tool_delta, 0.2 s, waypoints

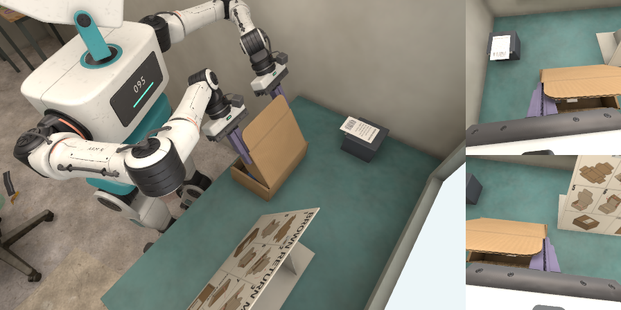R 0 658 460, 41 85 -33, -66 3 -75, 2. L 136 658 629, 42 84 -34, -59 -3 -81, 2. Base. Camera 826, -6 81 59, 100 7 0

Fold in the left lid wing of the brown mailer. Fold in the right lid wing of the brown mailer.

R487500502501511500498 L486500503499510500498
